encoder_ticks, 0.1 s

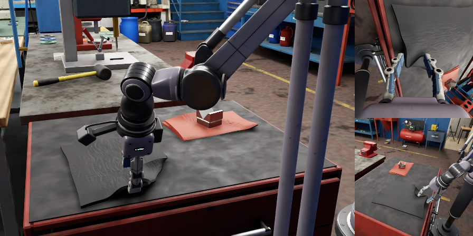R joints -58 22 139 -23 77 -27, 316 342 47, 44 -1 -90, 90 -3 44, 52. Camera -351 478 411, 89 -31 -34, -33 -94 0
1384,2294,3628,1788,2926,1736,52

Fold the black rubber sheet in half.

1385,2252,3579,1797,2925,1717,59
